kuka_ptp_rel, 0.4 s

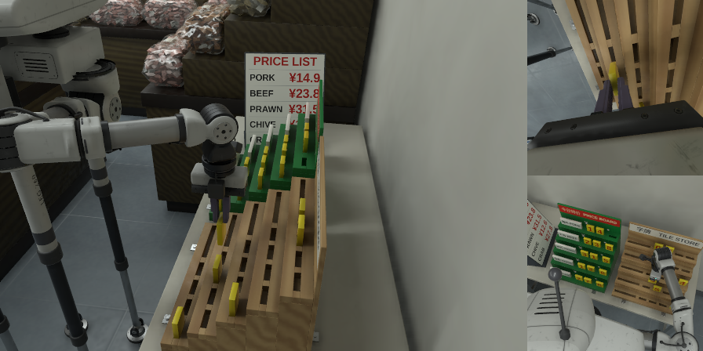R joints 91 103 -85 119 -76 88 -61, 603 -207 222, 0 -1 -100, 100 1 0, 11. Torso joints 685. Base. Camera 761 -900 783, -8 84 -54, 99 11 3

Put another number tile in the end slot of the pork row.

PTP_REL {A1 -12.97, A2 3.78, A3 2.13, A4 -4.48, A5 4.39, A6 1.41, A7 9.14}
GRIP(0.0)
